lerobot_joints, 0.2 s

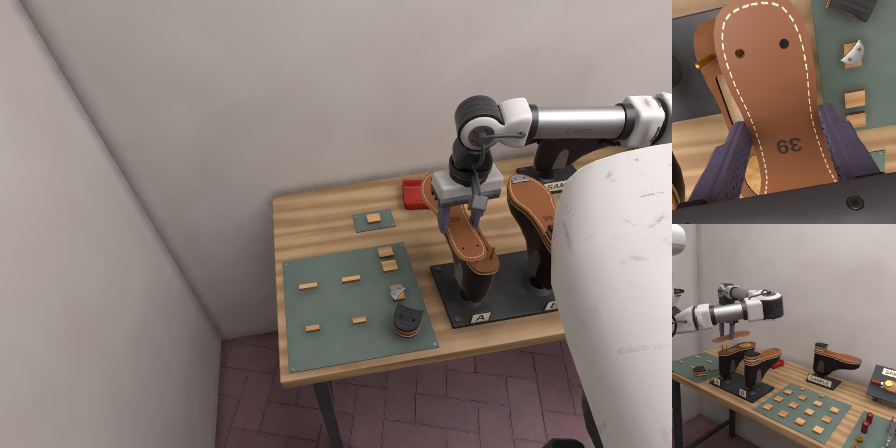R joints 39 100 -82 126 -78 91 -105, 586 165 228, 1 0 -100, -24 97 0, 53. Torso joints 675. Base. Camera 27 314 814, 69 11 -72, 7 -99 -9
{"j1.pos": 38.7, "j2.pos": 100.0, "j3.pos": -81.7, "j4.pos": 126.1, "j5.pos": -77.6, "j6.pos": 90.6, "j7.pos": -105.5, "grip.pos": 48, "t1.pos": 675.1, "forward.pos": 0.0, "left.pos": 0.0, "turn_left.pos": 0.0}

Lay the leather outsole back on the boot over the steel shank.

{"j1.pos": 43.5, "j2.pos": 99.3, "j3.pos": -81.6, "j4.pos": 126.3, "j5.pos": -78.2, "j6.pos": 91.2, "j7.pos": -109.9, "grip.pos": 39, "t1.pos": 675.1, "forward.pos": 0.0, "left.pos": -0.2, "turn_left.pos": 0.0}
